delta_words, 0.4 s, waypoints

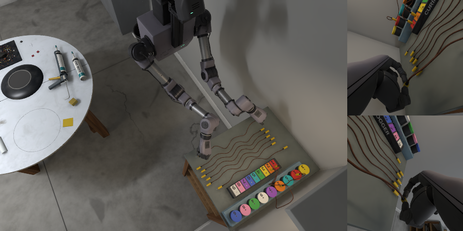R 152 1293 274, -44 86 -25, 35 -9 -93, 0, tips 15 35 108, 22 56 109, 5 44 65, -12 41 57, -27 38 52. L 550 1292 511, 44 86 25, -64 10 76, 0, tips 14 -35 108, 22 -56 109, 5 -43 65, -12 -41 57, -27 -39 53. Base. Camera 1367, -1 92 38, 100 1 0

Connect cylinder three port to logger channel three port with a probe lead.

R right 6 up 36 away 24 tipaway 8 cw 1 tipright 16t504516492i499486491m500501498r500501499l500501498 L left 33 up 37 away 9 tipnear 10 ccw 2 tipleft 14t504484491i499514490m500499498r500499499l500499498
